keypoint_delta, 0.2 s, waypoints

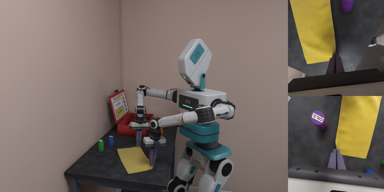R -40 642 1441, -5 99 -9, -95 -8 -31, 2. L 49 642 1170, -10 99 4, 95 8 31, 2. Base. Camera 669, 0 19 98, 100 0 0

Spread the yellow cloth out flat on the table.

R504503501516501506488499497 L504503501516501506488499497 B500500500
